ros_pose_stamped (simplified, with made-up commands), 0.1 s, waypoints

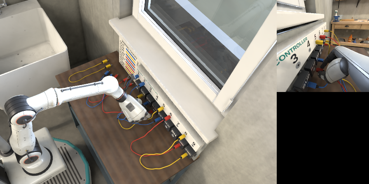R 697 -168 75, 58 -4 -82, -8 -100 0, 1, tips 22 52 176, 22 83 178, 10 64 89, -14 62 79, -31 60 72. Base. Camera 226 -631 1248, 35 43 -83, 83 -56 7
pose: {position: {x: 0.6967, y: -0.1681, z: 0.0746}, orientation: {x: 0.952, y: -0.037, z: 0.303, w: 0.012}}
gripper: {position: 0.0005}
thumb: {thumb_x: 0.0219, thumb_y: 0.0517, thumb_z: 0.1761}
index: {index_x: 0.0223, index_y: 0.0833, index_z: 0.1779}
middle: {middle_x: 0.0096, middle_y: 0.0637, middle_z: 0.0888}
ring: {ring_x: -0.0140, ring_y: 0.0617, ring_z: 0.0792}
little: {little_x: -0.0311, little_y: 0.0596, little_z: 0.0722}
base: {forward: 0.0000, left: 0.0000, turn_left: 0.000}

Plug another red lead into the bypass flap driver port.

pose: {position: {x: 0.7001, y: -0.1683, z: 0.0739}, orientation: {x: 0.952, y: -0.037, z: 0.304, w: 0.011}}
gripper: {position: 0.0000}
thumb: {thumb_x: 0.0229, thumb_y: 0.0637, thumb_z: 0.1721}
index: {index_x: 0.0243, index_y: 0.0703, index_z: 0.1739}
middle: {middle_x: 0.0095, middle_y: 0.0639, middle_z: 0.0889}
ring: {ring_x: -0.0144, ring_y: 0.0614, ring_z: 0.0794}
little: {little_x: -0.0301, little_y: 0.0586, little_z: 0.0727}
base: {forward: 0.0000, left: -0.0001, turn_left: 0.000}
